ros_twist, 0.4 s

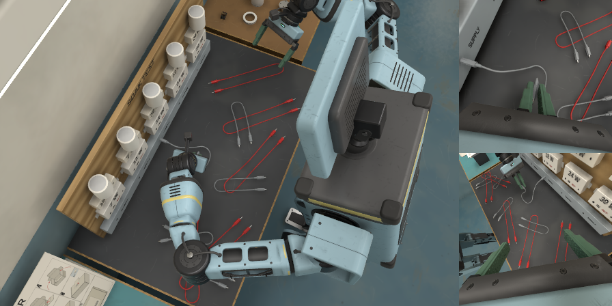R 400 -312 292, 25 57 -78, 92 -40 0, 110. L 514 50 84, 5 -51 -86, -100 -9 0, 11. Base. Camera 219 489 1446, 13 -34 -93, -92 -39 1

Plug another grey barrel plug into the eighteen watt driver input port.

right_twist: {linear: {x: 0.000, y: 0.000, z: 0.000}, angular: {x: 0.00, y: 0.00, z: 0.00}}
right_gripper: {position: 0.110}
left_twist: {linear: {x: -0.023, y: 0.006, z: -0.109}, angular: {x: -0.02, y: -0.01, z: -0.36}}
left_gripper: {position: 0.000}
cmd_vel: {linear: {x: 0.000, y: 0.000}, angular: {z: 0.000}}
